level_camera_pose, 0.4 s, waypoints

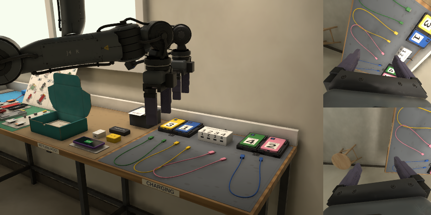R -13 253 784, 0 100 0, 35 0 94, 94. L 64 268 1080, 0 100 0, 35 0 94, 94. Base. Camera 526, -1 29 96, 100 3 0
R497563446500600500535500594094 L516567520500600500535500594094 B500500500

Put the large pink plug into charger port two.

B618459567
